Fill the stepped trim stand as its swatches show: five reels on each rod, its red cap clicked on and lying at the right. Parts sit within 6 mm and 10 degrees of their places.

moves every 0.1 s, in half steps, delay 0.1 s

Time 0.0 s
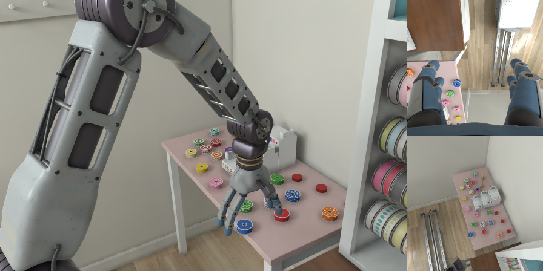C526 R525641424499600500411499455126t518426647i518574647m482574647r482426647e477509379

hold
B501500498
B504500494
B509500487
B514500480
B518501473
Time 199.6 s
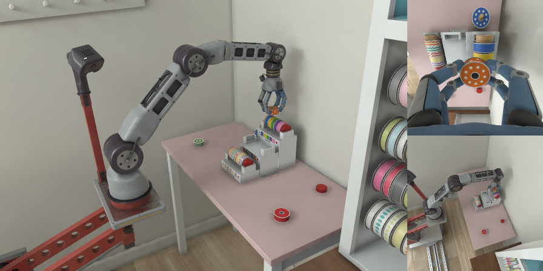C526 R570647616499600499588501547038t519473646i518526646m482529646r482472646e487577571

R473520590
R478546573
R481572559502502500500i501486497m501482495r501517496
R488592539
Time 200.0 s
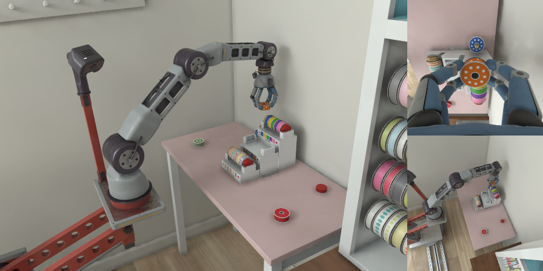C526 R564651635499600499589502546038t519473646i518526646m482529646r482472646e487583581

R493590522
R499572510i501485496m501482494r501517495
R498546504
R500520500
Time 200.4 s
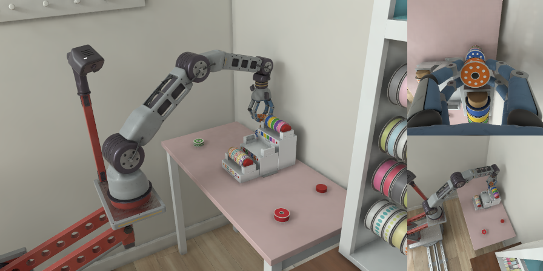C526 R562669640498600499589502545038t519473646i518527646m482529646r482472646e488587586

Ri501485496m501482495r501517496
Ri501485496m501482495r501517496
Ri501485496m501482495r501517496
R500500498i501486496m501482495r501517495
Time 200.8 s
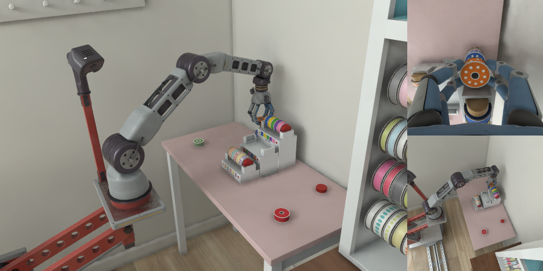C526 R562672641498600500589501545038t519473646i518527646m482528646r482472646e489588586

R500506498i501486496m501482495r501517495
R498510500502500502500i501486496m501482495r501517495
R498514500i501486496m501482495r501517495
R500514500i502486496m501482495r501517495
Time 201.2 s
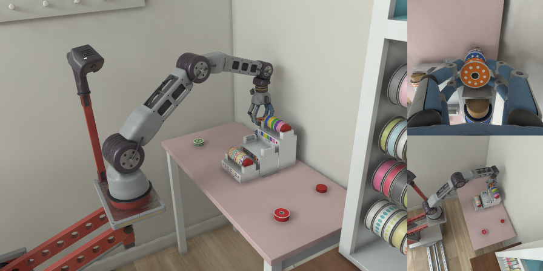C526 R562673640498600501589502545038t519473646i518527646m482528646r482472646e489588586

R500516500i502486496m502482495r502517495
R500518500i502486496m502482495r502517495
R500524500i502486496m502482495r502517495
R500532500i502486496m502482495r502517495
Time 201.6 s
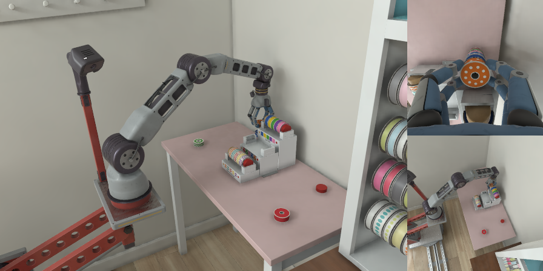C526 R562676640498600501589502545038t519473646i518527646m482528646r482472646e489588586

R500530500i502486496m502482495r502517495
R500522500t499512497i502486496m502482495r502517495
R500512500i502486496m502482495r502517495
Ri502486496m502482495r502517495
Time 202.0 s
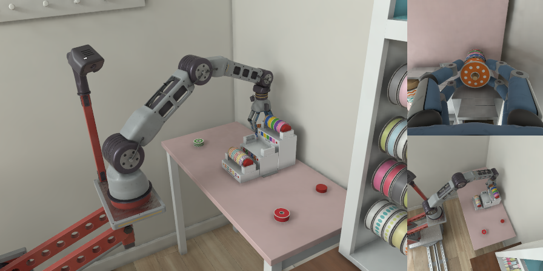C526 R562682640498600501589502545038t519473646i518527646m482528646r482472646e490590587

Ri502485496m502482495r502517495
Ri502485496m502482495r502517495
Rt499509498i501489497m501486497r501513497
R500502500t500503499i501496499m501495499r501504499
Rt500499500i500501500m500501500r500499500
R500502500
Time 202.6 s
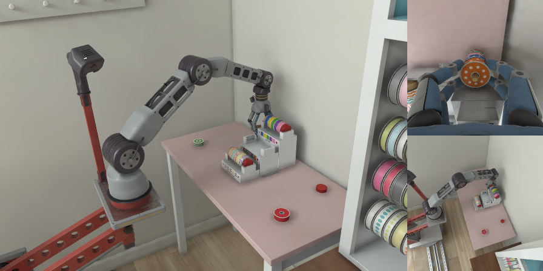C526 R562683640498600501589502545039t519472646i518527646m482529646r482471646e490590587

Rt500499500
Ri500501500m500501500r500499500
R500498500t500497500i500502500m500502500r500498500
R500482500t500493500i500508500m500507500r500493500
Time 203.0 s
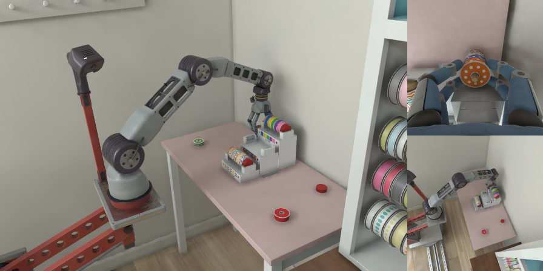C526 R562683640498600501589502545043t519471646i518529646m482531646r482469646e491590587

R500460500t499491500i500510500m500508500r500492500
R502428498t499494500i500507500m500506500r500494500
R506408492m500502500
R511398479
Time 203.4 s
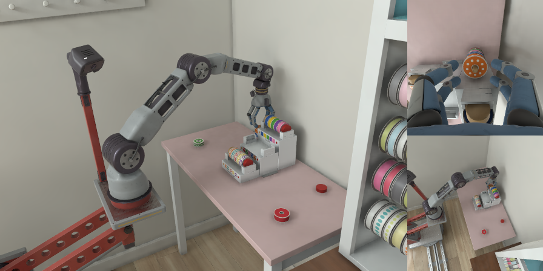C526 R562672640498600501589502545059t518462646i518538646m482538646r482462646e489588586

R520410465
R531430446
R538452430500500500500
R544474418
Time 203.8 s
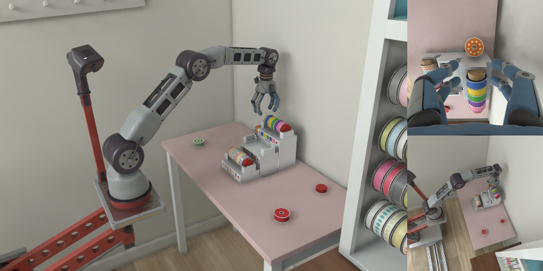C526 R567655632498600501589502545060t518462646i518538646m482538646r482462646e489584581

R549486409
R551500405
R549504403
R549514405
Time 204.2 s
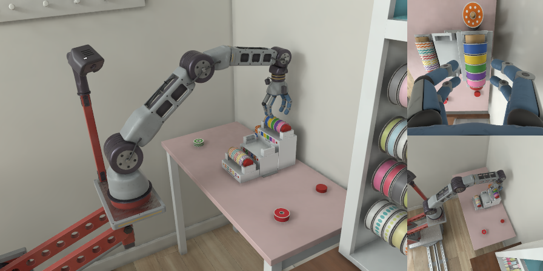C526 R579653610498600501589501545060t518462646i518538646m482538646r482462646e494583569

R549520405
R547526407498500498500
R547530407
R547536409
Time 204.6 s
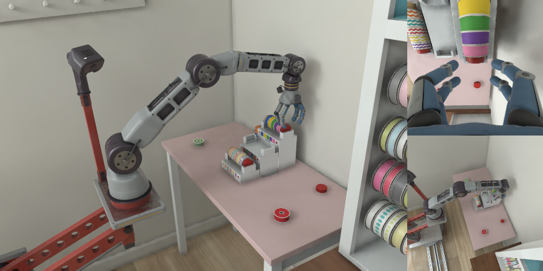C526 R587657593498600501589501545060t518462646i518538646m482538646r482462646e498585563

R549540411
R547544413
R545548415
R544552418
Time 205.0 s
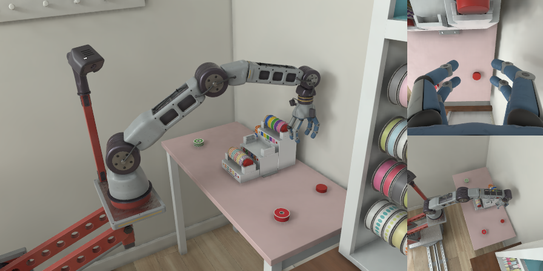C526 R597666574498600501589501545060t518462646i518538646m482538646r482462646e505591555

R544558422
R544564426
R540570430
R533584442
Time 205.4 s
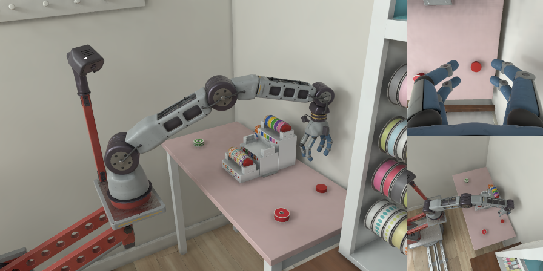C526 R606678558498600501589501545060t518462646i518538646m482538646r482462646e513602547

R524592457
R515594473
R509586481
R506566492498500498500
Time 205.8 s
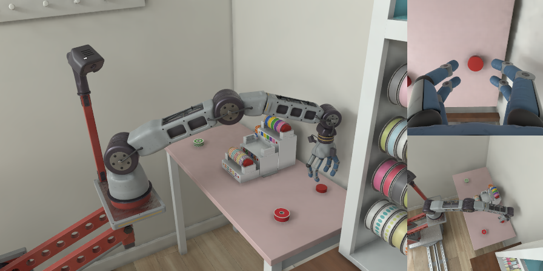C526 R611697549498600501589501545060t518462646i518538646m482538646r482462646e519613542

R502542498
R500520502
hold
hold
